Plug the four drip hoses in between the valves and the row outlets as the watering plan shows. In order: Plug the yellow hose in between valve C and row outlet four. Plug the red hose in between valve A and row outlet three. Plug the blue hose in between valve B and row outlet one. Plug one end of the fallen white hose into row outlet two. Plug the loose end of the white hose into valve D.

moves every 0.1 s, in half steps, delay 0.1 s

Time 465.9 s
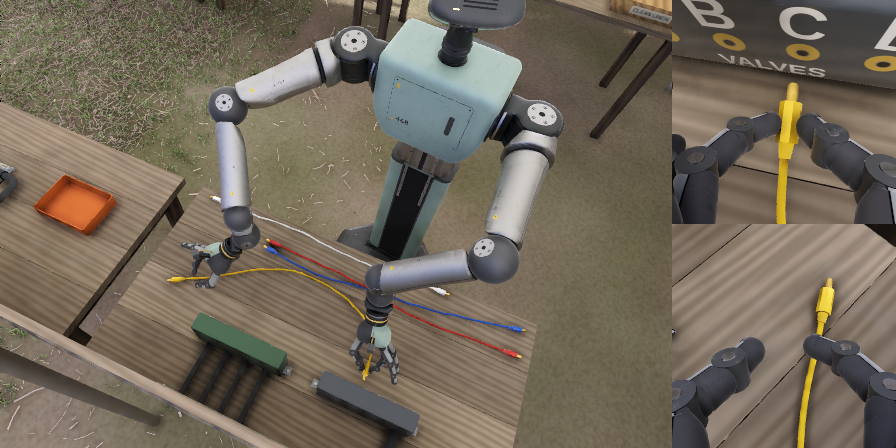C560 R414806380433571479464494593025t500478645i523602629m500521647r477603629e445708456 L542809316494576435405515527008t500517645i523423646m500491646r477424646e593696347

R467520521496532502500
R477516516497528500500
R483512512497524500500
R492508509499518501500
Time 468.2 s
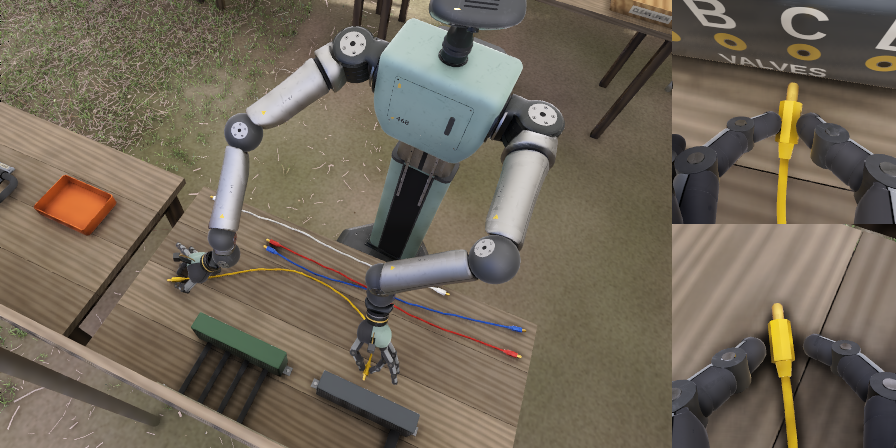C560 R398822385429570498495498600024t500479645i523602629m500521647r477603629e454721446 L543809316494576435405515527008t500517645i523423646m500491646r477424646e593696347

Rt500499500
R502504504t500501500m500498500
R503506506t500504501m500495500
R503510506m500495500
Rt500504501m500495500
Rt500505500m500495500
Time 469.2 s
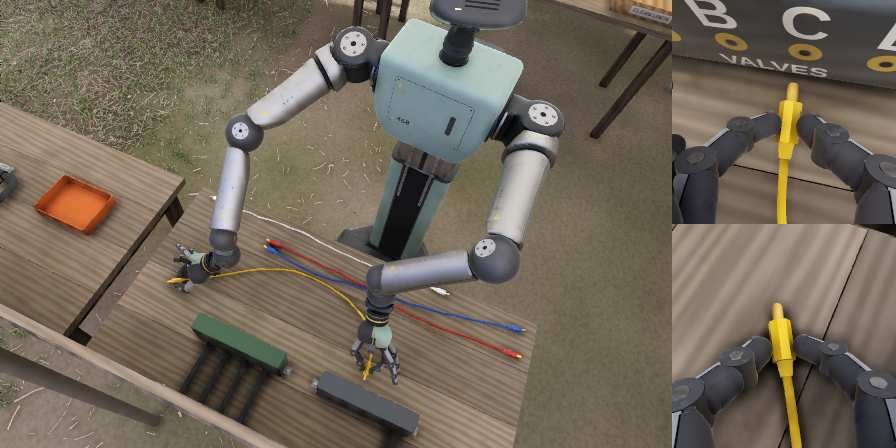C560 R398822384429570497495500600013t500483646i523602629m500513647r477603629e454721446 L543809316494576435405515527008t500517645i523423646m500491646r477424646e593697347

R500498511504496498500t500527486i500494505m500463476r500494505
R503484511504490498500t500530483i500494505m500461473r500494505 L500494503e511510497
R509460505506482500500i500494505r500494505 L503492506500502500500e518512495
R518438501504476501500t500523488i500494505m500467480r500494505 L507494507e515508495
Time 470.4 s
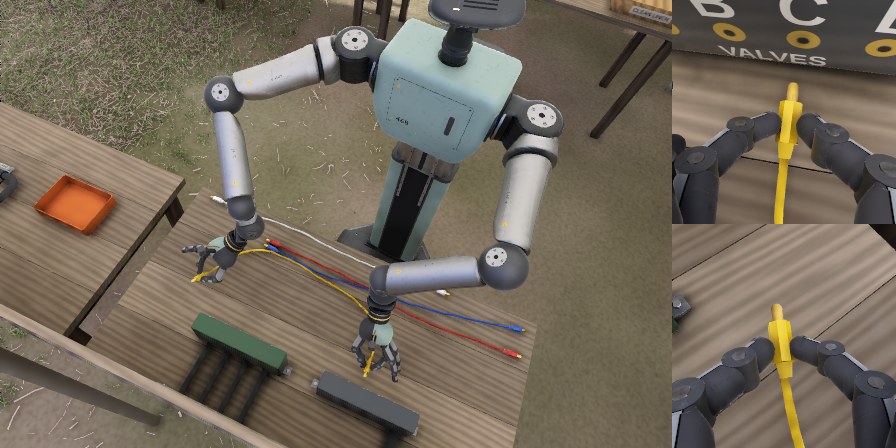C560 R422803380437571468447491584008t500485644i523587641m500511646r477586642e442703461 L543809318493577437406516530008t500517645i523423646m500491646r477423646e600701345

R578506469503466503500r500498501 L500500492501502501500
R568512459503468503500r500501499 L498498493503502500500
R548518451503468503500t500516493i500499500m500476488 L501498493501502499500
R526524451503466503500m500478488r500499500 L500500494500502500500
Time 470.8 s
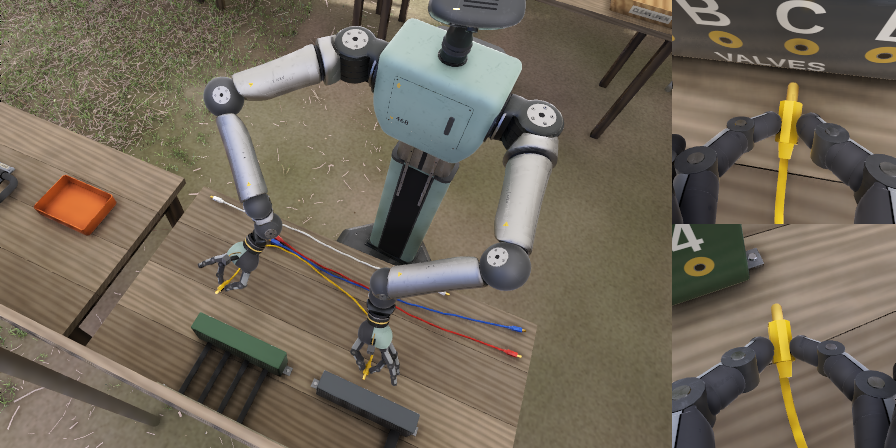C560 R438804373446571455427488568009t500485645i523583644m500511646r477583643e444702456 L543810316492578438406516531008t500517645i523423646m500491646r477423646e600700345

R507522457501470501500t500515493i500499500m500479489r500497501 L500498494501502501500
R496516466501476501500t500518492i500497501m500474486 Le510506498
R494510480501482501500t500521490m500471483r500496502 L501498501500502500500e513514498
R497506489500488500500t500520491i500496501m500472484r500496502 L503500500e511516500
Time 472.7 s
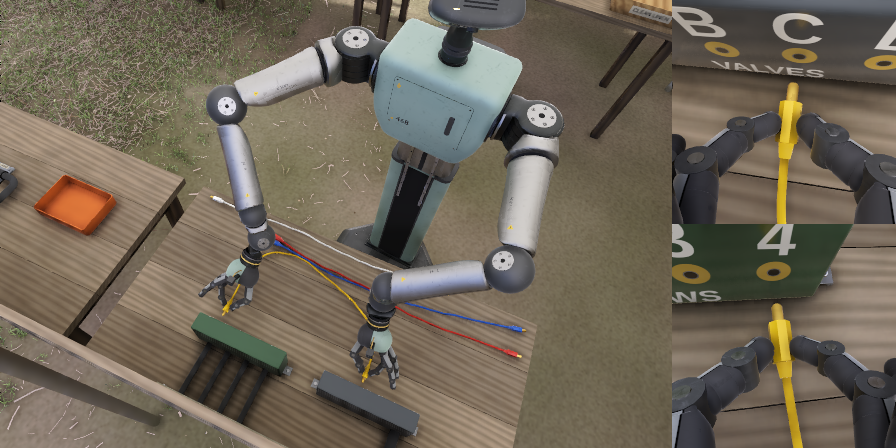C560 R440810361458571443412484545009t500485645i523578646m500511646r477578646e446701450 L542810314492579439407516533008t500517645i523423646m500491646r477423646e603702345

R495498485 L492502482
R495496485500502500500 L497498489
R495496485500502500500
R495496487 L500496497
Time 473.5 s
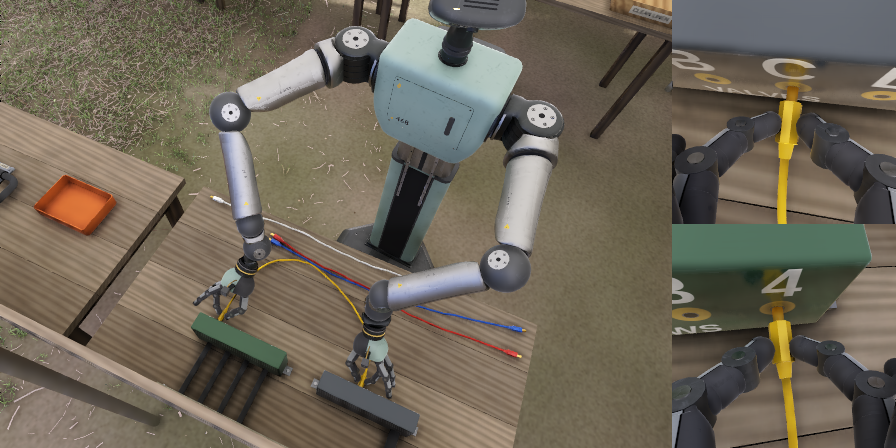C560 R437810354457572445413484547000t500489643i523578646m500504643r477578646e449702445 L539811309492579439407516534008t500517645i523423646m500491646r477423646e601702345

R497498486t500512494m500484491 L495498482t500481492m500526486
Rt500497502i500525483m500506504r500525483 Lt500478489m500531481
R500498497t500500502m500503504 Lt500475487m500535478r500499500
Rt500501502m500501503 Lt500473485m500538474
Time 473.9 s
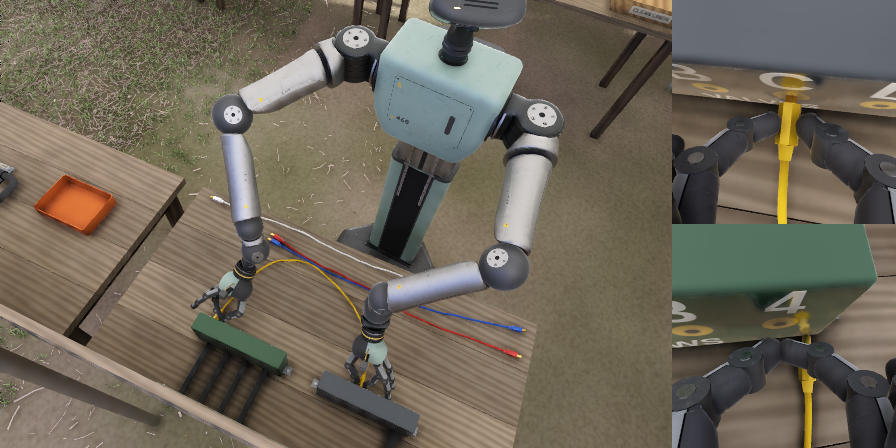C560 R436810351457572445413484547000t500490643i523583643m500504643r477583643e450703443 L539811308492579440407516534008t500517645i523422645m500491646r477423645e601702346

Rt500503501m500498501 L501498501500500500500t500472484m500540471
Rt500504500
Rt500506497i500500501m500491496r500500501 L501500499t500472485
Rt500513494i500497503m500480490r500497503
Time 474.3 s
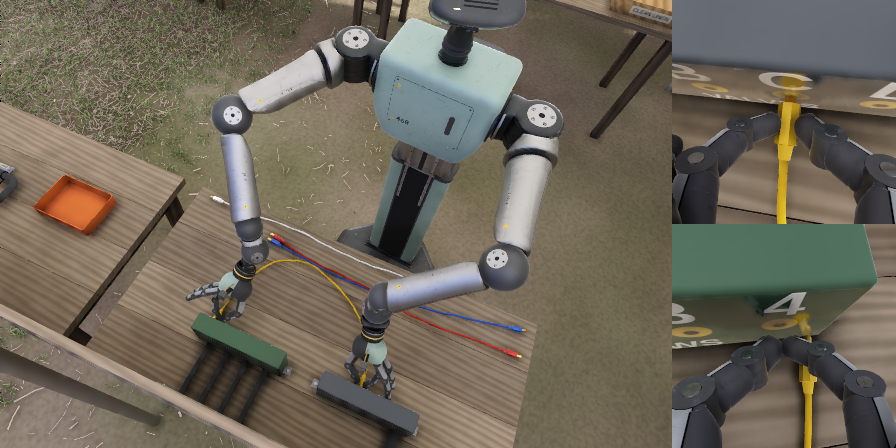C560 R436810351457572445413484546000t500490645i523602629m500506647r477602629e450702443 L539811308492579440407516534007t500516644i523422645m500491646r477422645e600702345

Rt500519490i500494505m500471482r500494505
Rt500518491i500494505m500473483r500494505 Lt500475487m500537475
Rt500510494i500494505m500483490r500494505 L503498500t500488495m500519491
Rt500503497i500494505m500493496r500494505 L503498503t500501500m500501500
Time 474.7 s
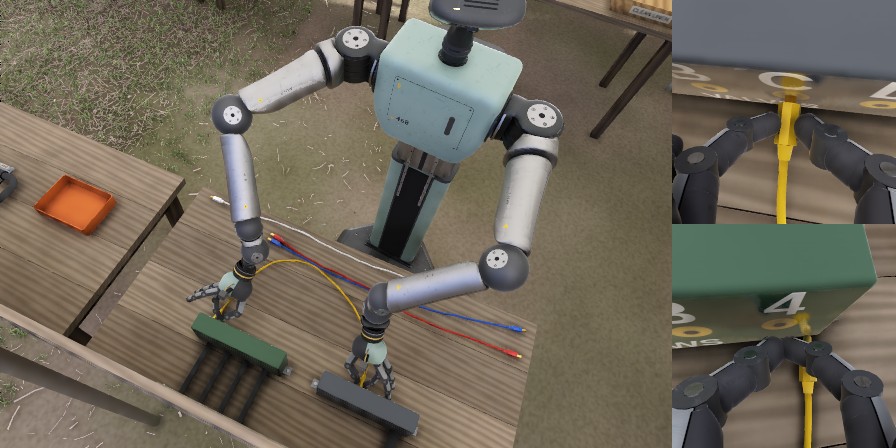C560 R436810351457572445413484547000t500492644i523598633m500504646r477598633e449702443 L539811308492579440407516534007t500516644i523422645m500491646r477422645e600702345

Rt500500499i500493505m500497499r500493505 Lm500499500
Rt500500499i500494504m500498499r500494504
Ri500498501r500498501 L506500508500502500500t500500499m500500499
Ri500499500r500499500 L511502518500504500500t500502500i500498499m500499500r500498499
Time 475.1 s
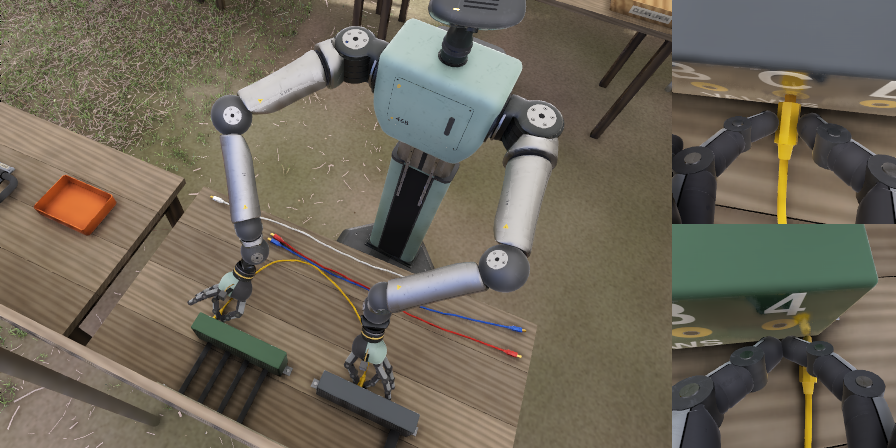C560 R436810351457572445413484546000t500490644i523590639m500505646r477590639e449702444 L539811308492579440407516534011t500518644i523422645m500489647r477422645e601702345

L514504524500506500500t500503500m500498500
L511504524500508500500
Ri500501499r500501499 L508504518
Li500491495m500497500r500490495
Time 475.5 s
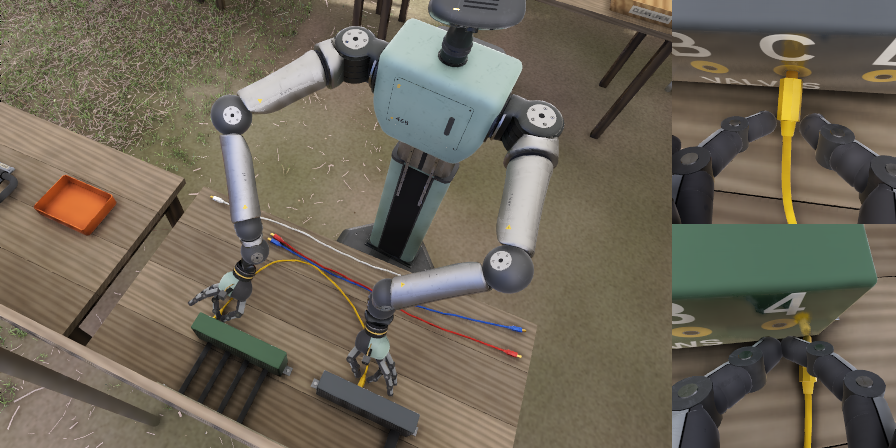C560 R436810351457572445413484547000t500490644i523589639m500505646r477589639e449702444 L540812312489579440409516538015t500520644i523421644m500487647r477421644e603702345

Lt500499500i500487493m500496500r500486492
Ri500501500r500501500 Li500483490r500486492
Rt500502499i500501500m500497498r500501500 Lt500501501i500484489m500501500r500485489
L503498500t500498501m500505500
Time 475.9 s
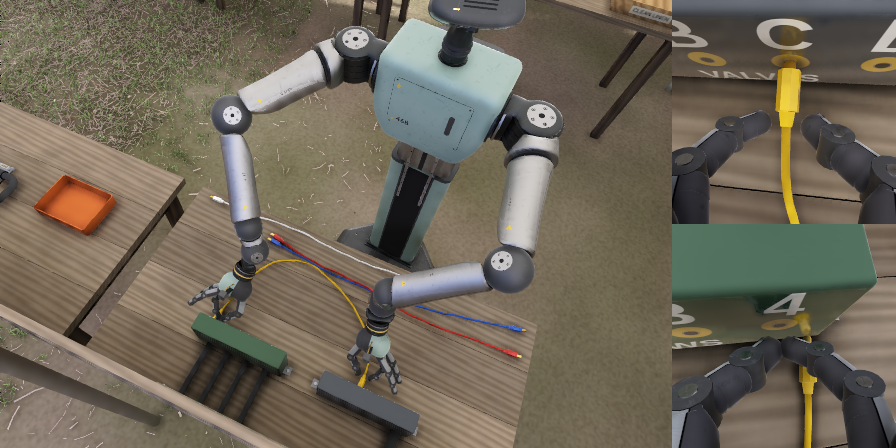C560 R436810351457572445413484547000t500490644i523590638m500505646r477590638e449702444 L541812313489579440409516538019t500520644i523408637m500484647r477408637e603702345

L501498499t500496501
Rm500497499 Lt500495500m500505500
Lt500494500m500505500
Lt500494500m500505500
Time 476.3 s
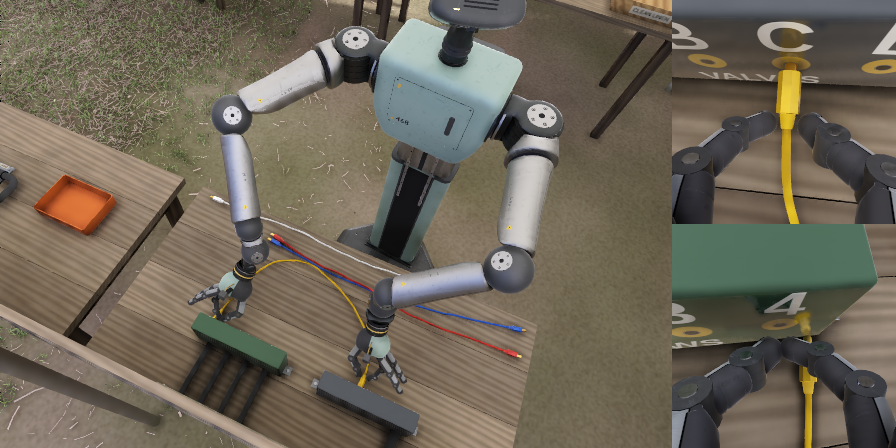C560 R436810351457572445413484547000t500490644i523591638m500505646r477591638e449702444 L541812312489579440409516538011t500518645i523398630m500488647r477398630e603702345

Lt500495500m500506500
L500498494t500489495i500501501m500517491
L495498485t500474484i500505504m500539471r500503503
L489494474t500459470i500506505m500553447r500506505
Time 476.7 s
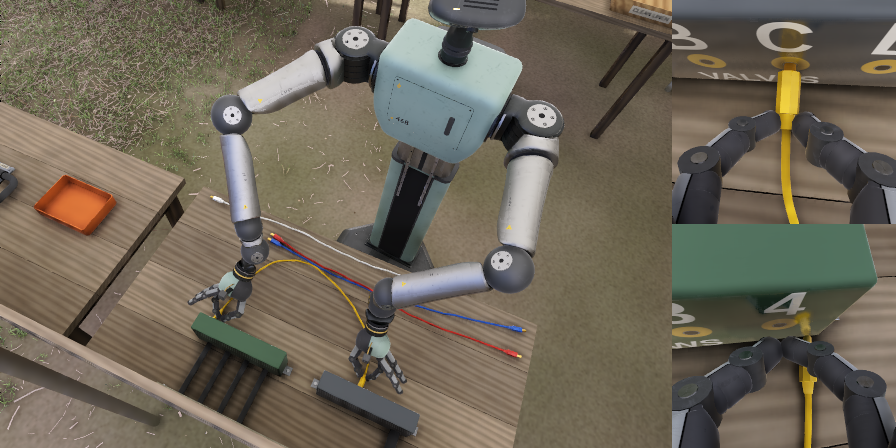C560 R436810351457572445413484547000t500490644i523591638m500505646r477591638e449702444 L541812312489580440409516539004t500514645i523398630m500492647r477398630e603702345

L486490462t500459469i500506505m500554444r500508506
L483488454i500506505r500506505
L480490448i500507505r500507505
Rm500496499 L482490448i500507505m500554445r500507505
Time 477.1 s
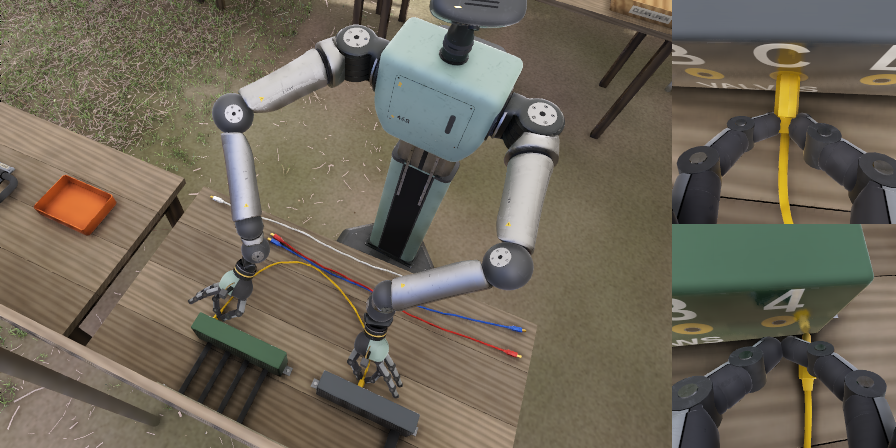C560 R437810352457572445413484547000t500490644i523591638m500505646r477591638e450703443 L540812310490581442410517539001t500511643i523405635m500492646r477405635e602702345

R500504494 L484490450t500461471i500507504m500554446r500506504
L489492462i500507504r500506503
L496492478
L501494490i500506503r500504502
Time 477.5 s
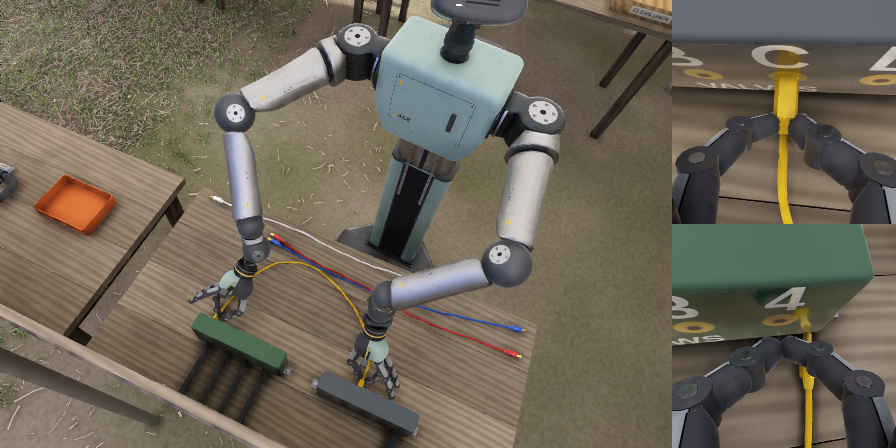C560 R437810352457572445413484546000t500490644i523591638m500504646r477591638e450703443 L540812310490581442410517540001t500511643i523414641m500492645r477413641e601702345

Rt500503499 L504494501r500506503
L504494504i500505502r500506503
L505496507
hold
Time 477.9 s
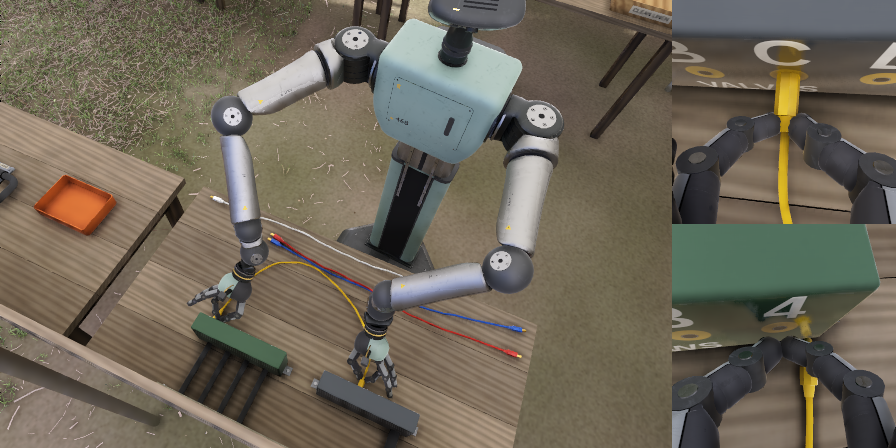C560 R436811351457572445413484547000t500490644i523591638m500504646r477591638e450703443 L540812311489580441409517539001t500511643i523419644m500492645r477419644e602702344

hold
hold
hold
R508488515
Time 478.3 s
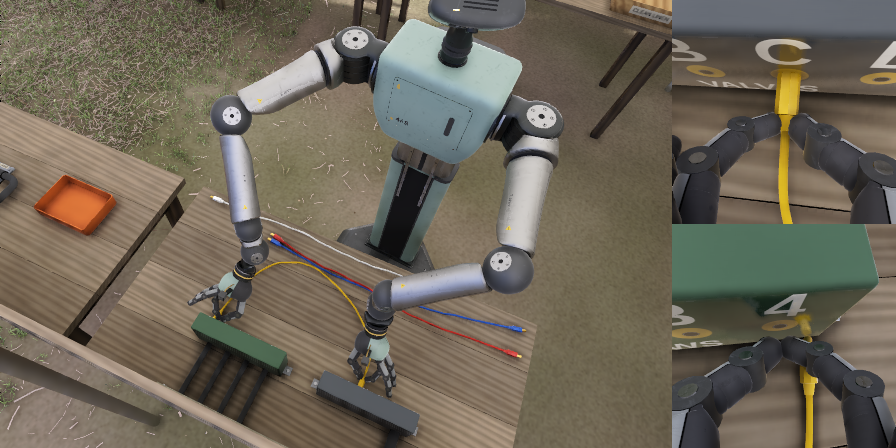C560 R436810351457572445413484547000t500490644i523591638m500504646r477591638e449702443 L540812311489579440409516538001t500511643i523421644m500492646r477421645e603702345

R514476529t500500499i500502499m500500499r500502499
R519466542t500493500i500507495m500508500r500507495
R523460551t500487501i500510492m500516501r500510492
R523458551t500487501m500516501
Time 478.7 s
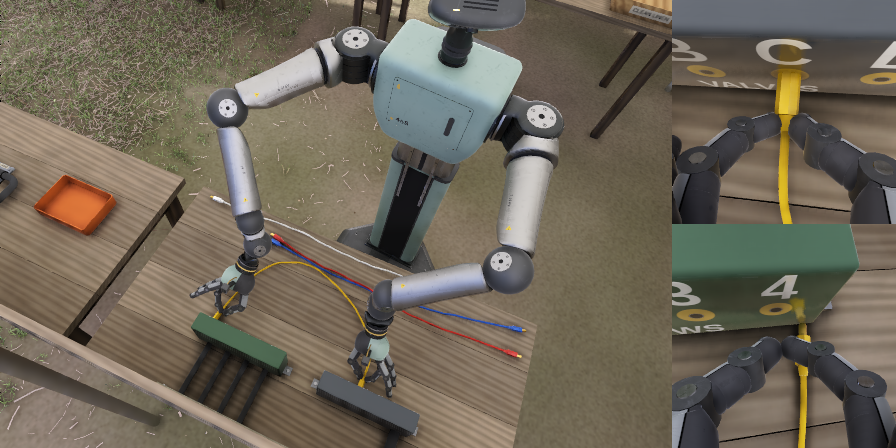C560 R438806356457572445413484547000t500489644i523594637m500506646r477594637e447699448 L540812311489579440409516538001t500511643i523421644m500492646r477421645e603702345

R523462546t500492501i500506495r500506495
R517472535m500504500
R512482522
R509490511
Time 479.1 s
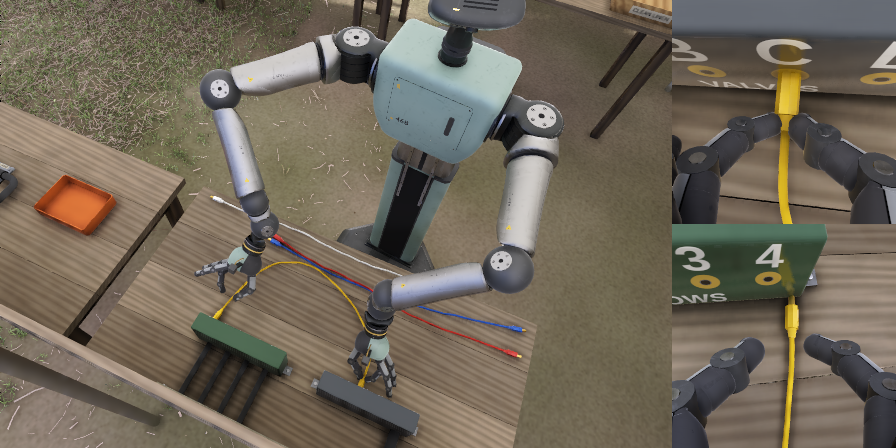C560 R443799366457572445413484547026t500478645i523603629m500521647r477603629e443694457 L540812311489579440409516538001t500511643i523421644m500492646r477421645e603702345

hold
Rt500501500
Rm500499500
R501500501
R493512496497502497500
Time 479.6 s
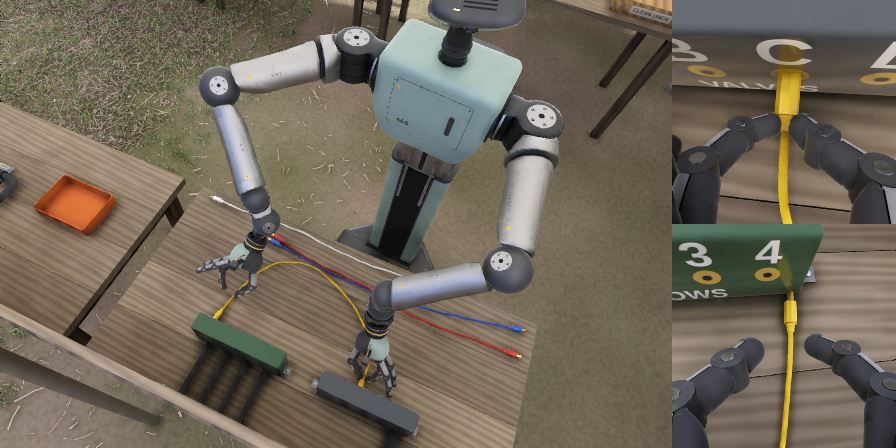C560 R443798367457572445413484547026t500478645i523603629m500521647r477603629e442693458 L540812311489579440409516538001t500511643i523421644m500492646r477421645e603702345

R484528491496506496500
R480536487496508496500
R478538482494506495500
R475540483494506495500
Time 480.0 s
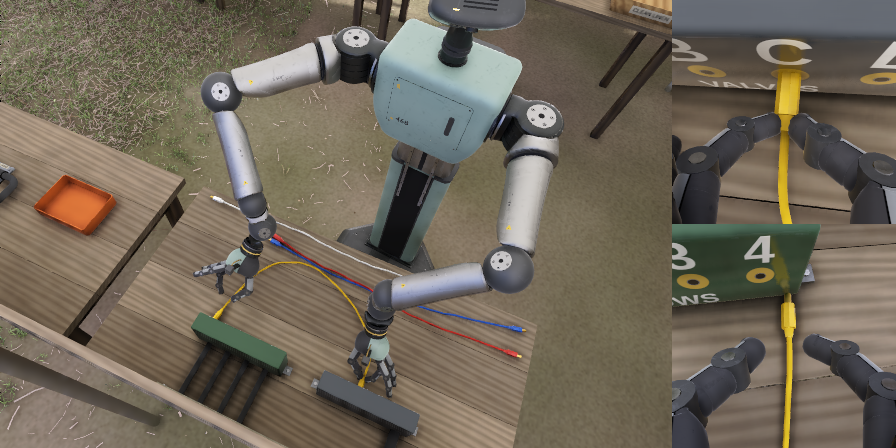C560 R440803365457572445414487550024t500478645i523603629m500520647r477603629e443697456 L540812311489579440409516538001t500511643i523421644m500492646r477421645e603702345

R475542483494506495500
R478540482494506495500
R480540484494508495500
R487540485494506495500
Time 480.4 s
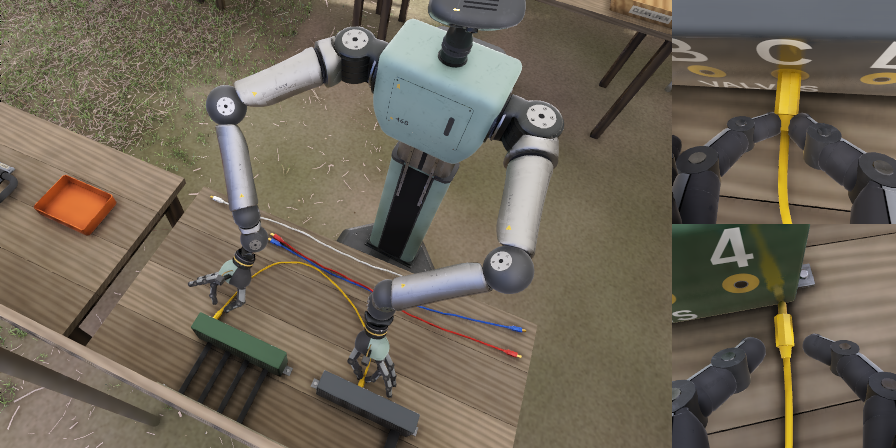C560 R434813360458571444416493554024t500478645i523603629m500520647r477603629e446704452 L540812311489579440409516538001t500511643i523421644m500492646r477421645e603702345

R494536489496504496500
R500526497
R501516501499502501500
R503508503500502500500t500499500
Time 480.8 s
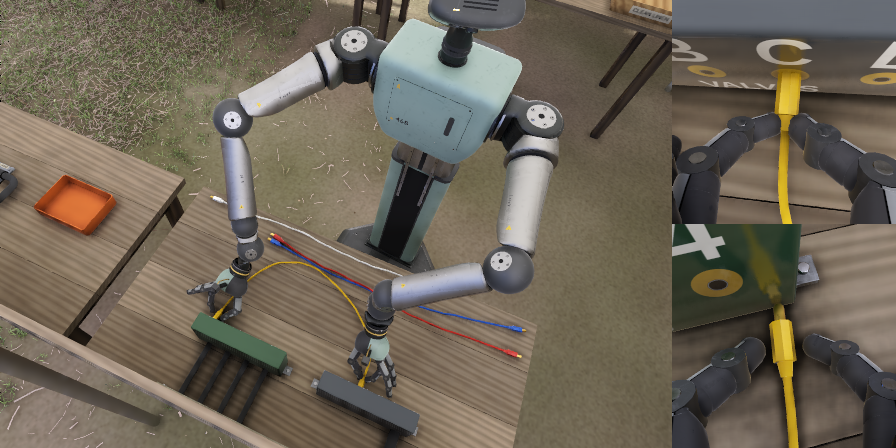C560 R432821358458571443418498557024t500478645i523603629m500520647r477603629e449710448 L540812311489579440409516538001t500511643i523421644m500492646r477421645e603702345

R502508504
Rt500498501
hold
Rt500499501m500497499
R500508506t500502501m500494499
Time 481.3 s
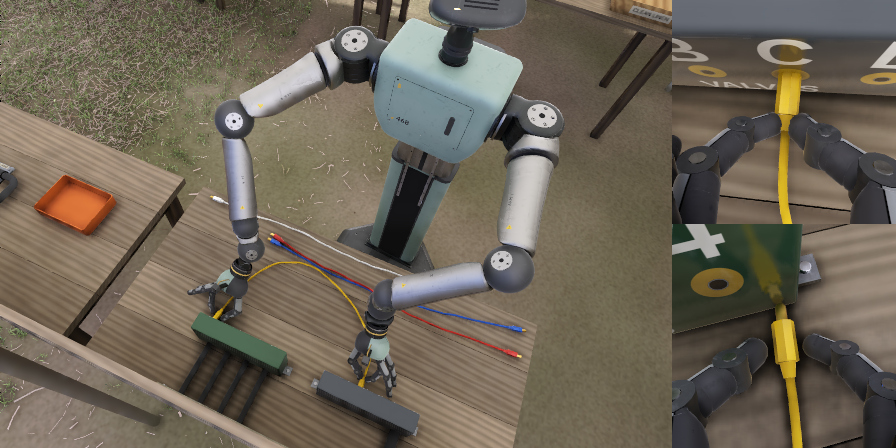C560 R432821357458570443419499558023t500480644i523603629m500520647r477603629e449711448 L540812311489579440409516538001t500511643i523421644m500492646r477421645e603702345

R500510506t500503501m500494500
hold
Rt500503501m500495500
Rt500503501m500495500
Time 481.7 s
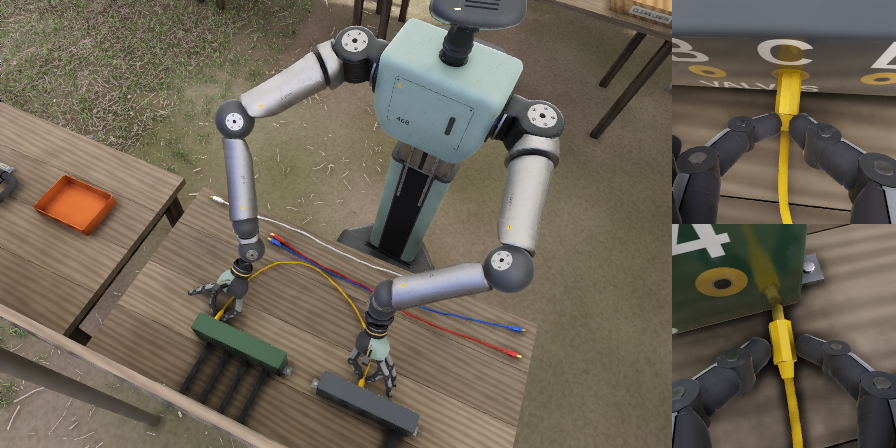C560 R432821357458570442419499558015t500482644i523603629m500515647r477603629e449711448 L540812311489579440409516538001t500511643i523421644m500492646r477421645e603702345

Rt500503501m500499500
R495512509t500504498i500499501m500491496r500499501
R495510509t500515493i500497503m500474486r500497503
R498502514506498505500t500525487i500494505m500462475r500494505
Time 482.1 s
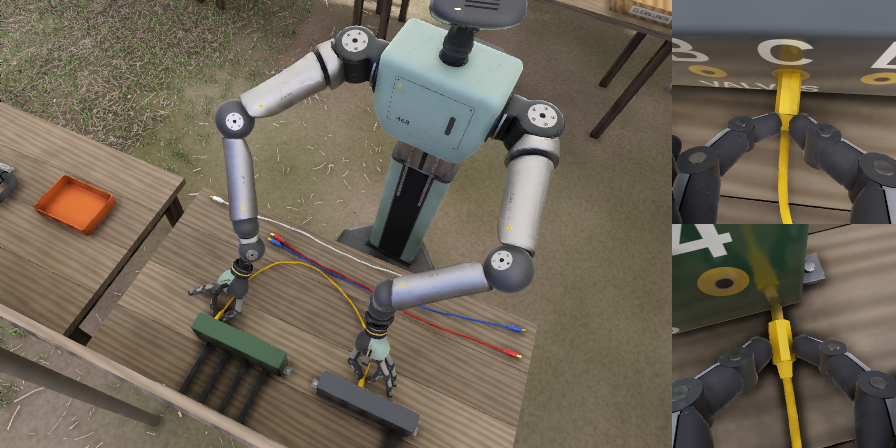C560 R432821357458570442419500558011t500483644i523602629m500512646r477602629e449711448 L540812311489579440409516538001t500511643i523421644m500492646r477421645e603702345

R504490520507494507500t500528485i500492506m500462474r500492506
R514474521507490510500t500528485i500494505r500494505
R522456515507490510500t500525487i500494505m500466478r500494505 L505496507
R526452507507490510500t500520491i500493505m500473485r500493505
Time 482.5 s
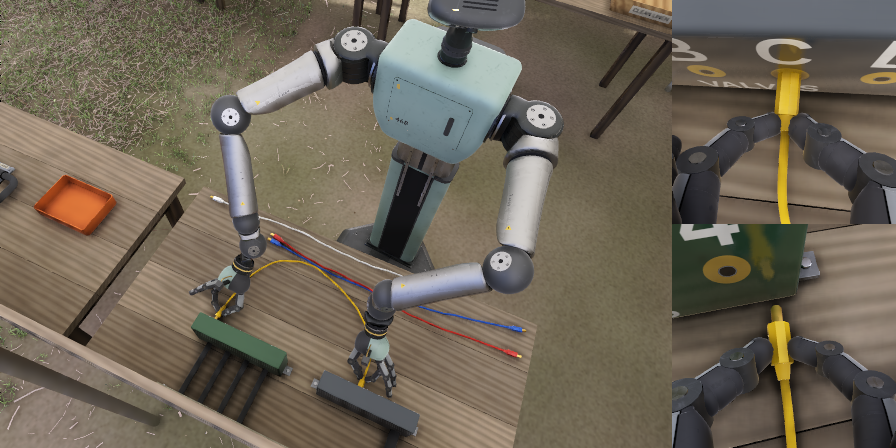C560 R434818360458571443416493554008t500484644i523595636m500510645r477595635e448708450 L540812311489579440409517538001t500511643i523421644m500492646r477421645e603702345

R528456499507488510500t500514494m500481491
R525470496506490508500t500512495i500495503m500483492r500495503
R518480495503494506500i500496502r500496503
Ri500496502r500496502
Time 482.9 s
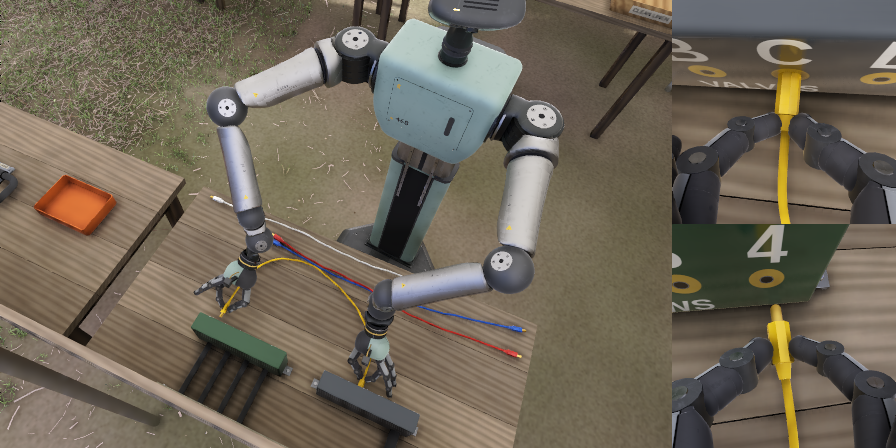C560 R439811360458571443413485547009t500484644i523588641m500511646r477588641e446702450 L540812311489579440409516538001t500511643i523421644m500492646r477421645e603702345

Ri500496502r500498501
Ri500496502
Ri500496502r500498501
R503496500
R500498494501502501500i500497501
